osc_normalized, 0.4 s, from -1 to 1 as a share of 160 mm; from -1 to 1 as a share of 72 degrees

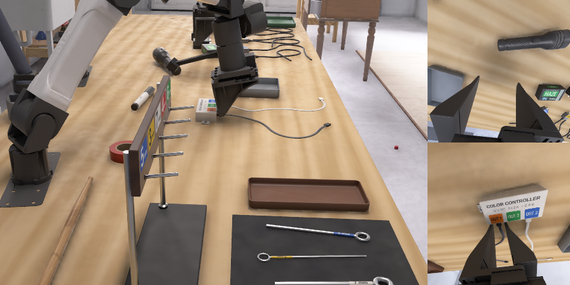R 423 -57 24, 20 -5 -98, 15 99 -2, 23. L 396 295 105, 0 3 -100, 1 100 3, 75. Camera 282 -1136 435, 11 91 -41, 99 -11 1

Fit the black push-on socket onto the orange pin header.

[0.061, 0.019, 0.375, 0.011, -0.021, 0.007, -0.40, 0.000, 0.000, 0.000, 0.000, 0.000, 0.000, -1.00]
